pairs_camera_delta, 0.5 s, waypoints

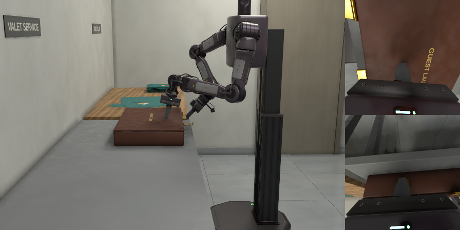R 85 16 2400, -68 71 14, 2 21 -98, 0. L -34 9 2187, -23 95 20, -97 -23 -5, 0. Base. Camera 571, 0 -98 -21

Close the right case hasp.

R: position x=-7 y=+3 z=+0 rotation rx=-0.1 ry=-0.3 rz=+1.5 | L: position x=+0 y=+6 z=+2 rotation rx=+0.0 ry=+0.1 rz=-0.2 grip=+1 | base forward=+0 left=+0 turn_left=+0.0
